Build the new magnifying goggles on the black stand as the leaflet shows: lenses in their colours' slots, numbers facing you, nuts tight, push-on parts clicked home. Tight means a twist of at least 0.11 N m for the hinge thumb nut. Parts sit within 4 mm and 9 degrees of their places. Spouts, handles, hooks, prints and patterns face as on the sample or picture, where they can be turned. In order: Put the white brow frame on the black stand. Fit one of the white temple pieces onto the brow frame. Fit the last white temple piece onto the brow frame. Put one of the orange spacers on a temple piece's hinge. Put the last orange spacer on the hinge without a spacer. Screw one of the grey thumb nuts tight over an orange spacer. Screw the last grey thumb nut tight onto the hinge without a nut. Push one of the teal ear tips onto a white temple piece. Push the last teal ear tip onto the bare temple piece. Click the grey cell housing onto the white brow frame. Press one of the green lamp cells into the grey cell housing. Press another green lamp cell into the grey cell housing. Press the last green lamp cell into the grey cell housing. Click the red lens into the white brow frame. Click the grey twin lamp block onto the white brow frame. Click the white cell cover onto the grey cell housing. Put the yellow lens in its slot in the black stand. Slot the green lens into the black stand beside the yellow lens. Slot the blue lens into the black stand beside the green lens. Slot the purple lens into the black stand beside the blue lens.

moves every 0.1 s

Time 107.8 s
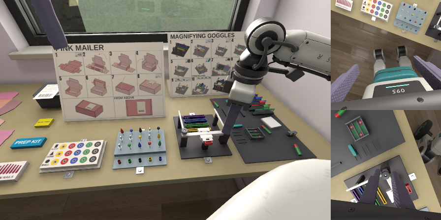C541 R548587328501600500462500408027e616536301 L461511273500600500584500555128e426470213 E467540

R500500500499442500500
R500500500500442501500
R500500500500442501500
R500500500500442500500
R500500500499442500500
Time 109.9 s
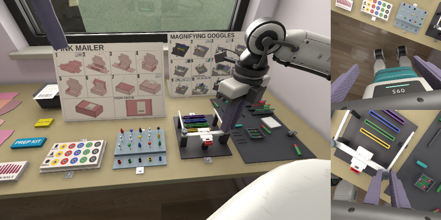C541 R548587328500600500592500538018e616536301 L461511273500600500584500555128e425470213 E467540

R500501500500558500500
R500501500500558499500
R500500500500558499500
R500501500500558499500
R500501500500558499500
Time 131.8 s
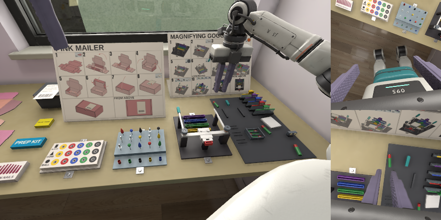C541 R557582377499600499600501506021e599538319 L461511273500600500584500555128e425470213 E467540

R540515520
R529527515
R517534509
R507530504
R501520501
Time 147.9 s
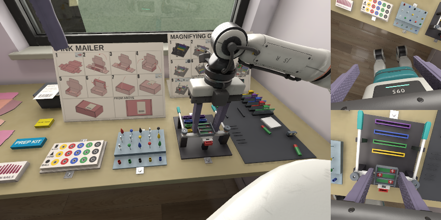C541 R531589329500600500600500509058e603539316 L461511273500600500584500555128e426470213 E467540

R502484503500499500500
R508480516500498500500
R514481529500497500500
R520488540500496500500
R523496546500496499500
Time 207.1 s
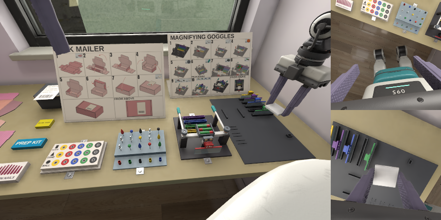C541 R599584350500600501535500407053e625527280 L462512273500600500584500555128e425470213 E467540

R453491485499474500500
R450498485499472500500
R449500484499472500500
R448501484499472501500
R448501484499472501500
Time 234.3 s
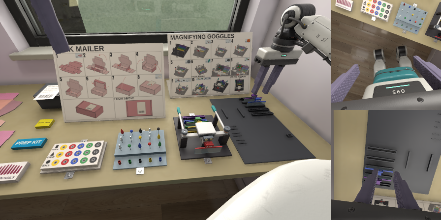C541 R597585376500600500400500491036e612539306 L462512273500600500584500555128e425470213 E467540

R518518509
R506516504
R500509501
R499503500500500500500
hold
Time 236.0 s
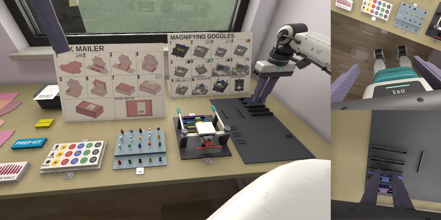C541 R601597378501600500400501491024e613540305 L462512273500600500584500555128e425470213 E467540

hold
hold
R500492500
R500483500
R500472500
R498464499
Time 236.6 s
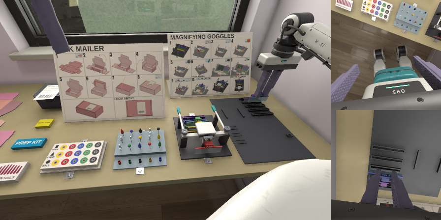C541 R601588379500600500400500491023e612540306 L461512273500600500584500555128e425470213 E467540

R490460496
R479462492500500500500
R467474488
R458488485e499496501 Le500500499
R453497483
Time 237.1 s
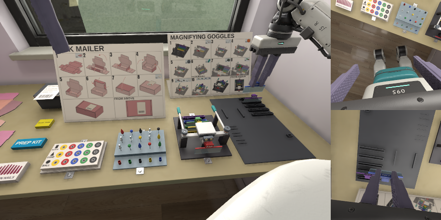C541 R585574373501600501400501491023e610538309 L461512273500600500584500555128e425470213 E467540

R452499483
R452501483
R452501483
R452501482
R453501483
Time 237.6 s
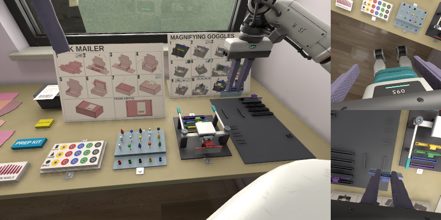C541 R559574363501600501400501491023e606539313 L462512273500600500584500555128e425470213 E467540

R453501483e483499514
R452501483e480498515
R453503483e477499516
R456508484e479499514
R465520488e487499508
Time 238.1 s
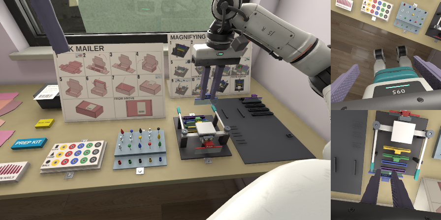C541 R534577354501600500400501491023e596539321 L461512273500600500584500555128e425470213 E467540

R475530491500500500500
R487531495
R496526499
R500520501
R501515500
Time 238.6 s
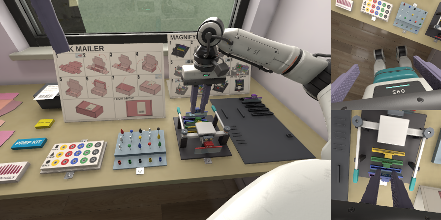C541 R529590353501600500400501491023e594541322 L462512273500600500584500555128e425470213 E467540

R501509500
hold
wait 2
R500501500
R499503501500500498500
R500504501
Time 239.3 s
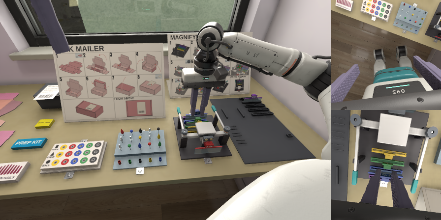C541 R529593353502600500400502491023e594542322 L461512273500600500584500555128e425470213 E467540

R500503500
hold
hold
R500501499
R500501498
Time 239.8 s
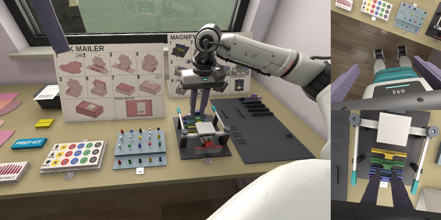C541 R529594353503600500400503491023e594542322 L462512273500600500584500555128e425470213 E467540

hold
R499501499
R498501499
R499502500500500502500
R501503500
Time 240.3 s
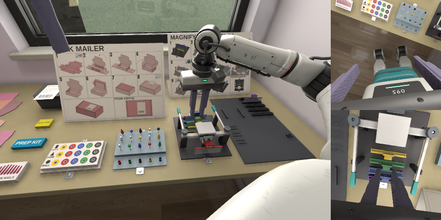C541 R529595352502600501400502491023e595542322 L461512273500600500584500555128e425470213 E467540

R501504501
R500504501
R500504501
R500503500
R500502500500500501500
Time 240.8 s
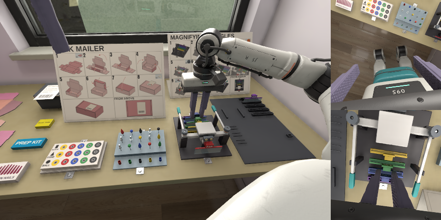C541 R529597353501600500400501491023e596543322 L462512273500600500584500555128e425470213 E467540

hold
hold
R500500500500500500510
R500500500500500500509
hold
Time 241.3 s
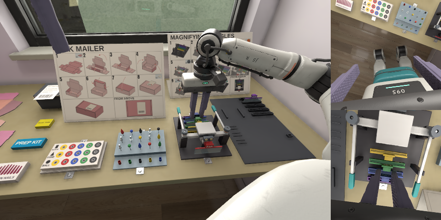C541 R529597353500600500400500491027e596543321 L462512273500600500584500555128e425470213 E467540

hold
hold
hold
hold
hold
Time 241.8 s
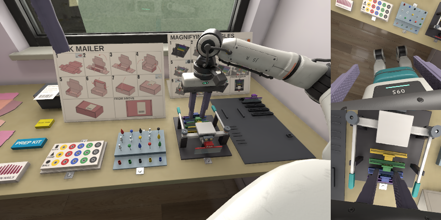C541 R529597353500600500400500491032e596543321 L462512273500600500584500555128e425470213 E467540

hold
hold
hold
hold
R500492500
R502483501
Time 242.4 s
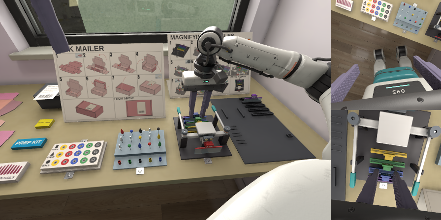C541 R529594353500600500400500491032e596543321 L462512273500600500584500555128e425470213 E467540

R507472503
R515466507500500500504
R528473513
R540485519
R546494522
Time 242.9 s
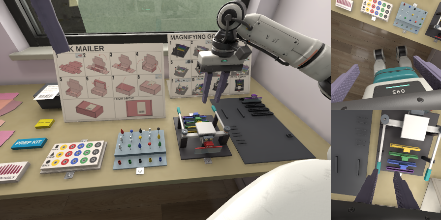C541 R543582359500600500400500491036e600540318 L462512273500600500584500555128e425470213 E467540

R547499522
R547500521
R547500521
R547500522
R546501522
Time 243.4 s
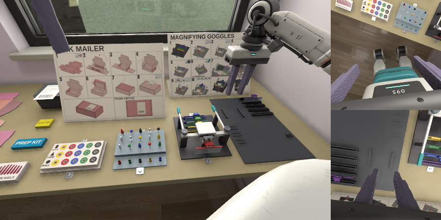C541 R567581370499600500400499491036e607539312 L462512273500600500584500555128e425470213 E467540

R547501522
R547500522
R546500522
R545501521
R539511518
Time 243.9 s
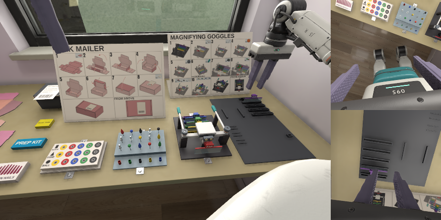C541 R595582383499600500400499491036e607539312 L462512273500600500584500555128e425470213 E467540

R530520515
R516522509
R505518504
R500509501
R499503500
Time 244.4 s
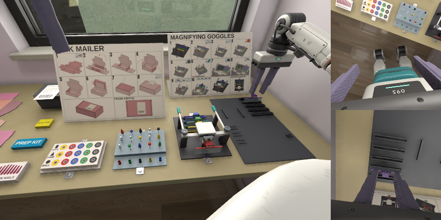C541 R601591386500600500400500491036e607540313 L461512273500600500584500555128e425470213 E467540

hold
hold
R500506500
R500513500
R500515499
R500512500
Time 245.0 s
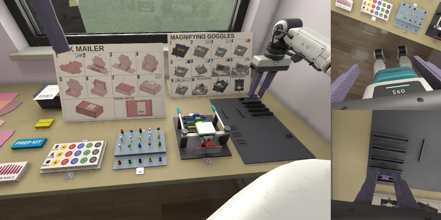C541 R601596386500600500400500491036e608541312 L462512273500600500584500555128e425470213 E467540

R500506500
hold
hold
R500500500500500500463
hold
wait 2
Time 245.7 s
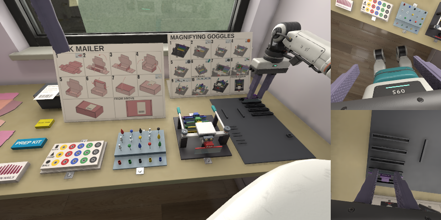C541 R601597386500600500400500491036e608541311 L462512273500600500584500555128e425470213 E467540

hold
hold
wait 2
R500492500
R500483500
R500472500e496492504 Le500500499
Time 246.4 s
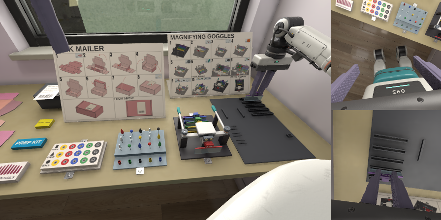C541 R601592386500600500400500491023e607541312 L461512273500600500584500555128e425470213 E467540

R498464499
R490460496
R479462492
R467474488
R457488484
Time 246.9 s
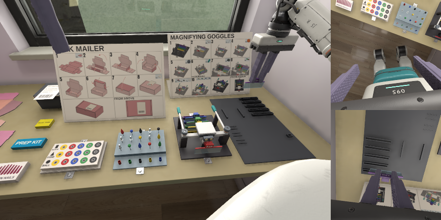C541 R589574382501600501400501491023e605537314 L462512273500600500584500555128e425470213 E467540

R453497482
R453500482
R452501482
R452501482
R452501482
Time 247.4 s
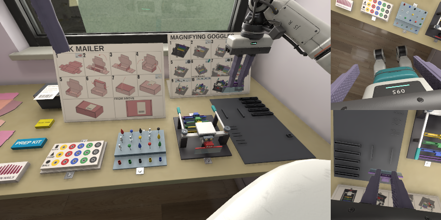C541 R564574372501600501400501491023e604538315 L462512273500600500584500555128e425470213 E467540

R453501482
R452500483
R452501483e483498512
R453503482
R456507483e484497510
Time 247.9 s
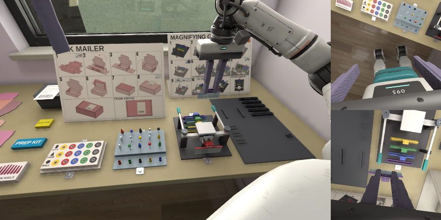C541 R538575362501600501400501491023e595538322 L462512273500600500584500555128e425470213 E467540

R465520487e489500507
R475530491e495504503
R487532496
R496526499
R500520500
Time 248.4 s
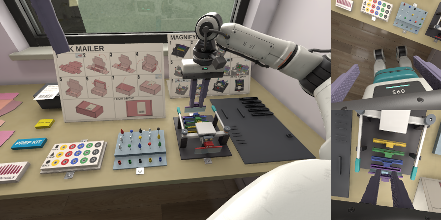C541 R529588359500600500400500491023e592540324 L461512273500600500584500555128e425470213 E467540

R500515500
R500509500
hold
hold
hold
R500500501500500499500
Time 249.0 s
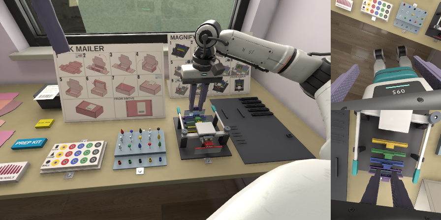C541 R529593359500600500400500491023e593541323 L461512273500600500584500555128e425470213 E467540

R500502501501500498500
R500504501501500498500
hold
R501502500
R500501499
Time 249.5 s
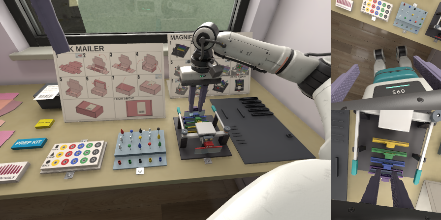C541 R529594359502600501400502491023e592541324 L461512273500600500584500555128e425470213 E467540

hold
R500500498
R500501498
R499501499
R499501499
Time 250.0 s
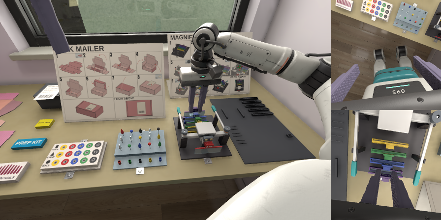C541 R528594358502600502400503491023e592541324 L462512273500600500584500555128e425470213 E467540

R500502500499500502500
R501504501
R501504501
R500504501
R500504500
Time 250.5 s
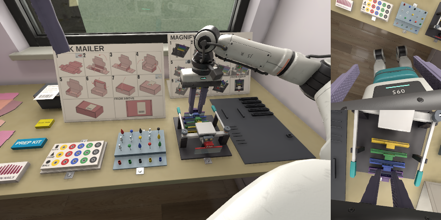C541 R529596359501600501400501491023e593542323 L462512273500600500584500555128e425470213 E467540

R500503500
R500501500500500501500
hold
hold
R500500500500500500510
R500500500500500500509
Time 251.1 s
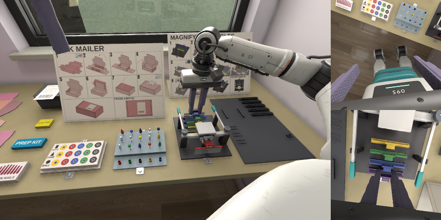C541 R529597359500600501400500491023e594542323 L461512273500600500584500555128e425470213 E467540

hold
hold
hold
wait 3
R500493500
R500485500
